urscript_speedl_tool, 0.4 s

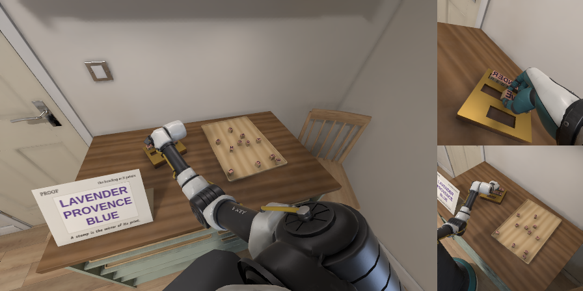R -273 561 581, -19 98 10, -60 -20 77, 9, tips 15 31 124, 16 64 125, 7 45 63, -10 42 56, -22 41 51. Base. Head -40 42. Camera 1470, 1 69 72, 100 -2 0

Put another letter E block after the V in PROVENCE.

speedl(in_tool([-0.004, -0.005, 0.014, 0.22, -0.02, 0.02]), a=5)
rq_move(255)
set_thumb([0.000, 0.000, 0.000])
set_index([0.000, 0.000, 0.000])
set_middle([0.000, 0.000, 0.000])
set_ring([0.000, 0.000, 0.000])
set_little([0.000, 0.000, 0.000])
set_base([0.000, 0.000, 0.000])
set_head([0.00, 0.00])
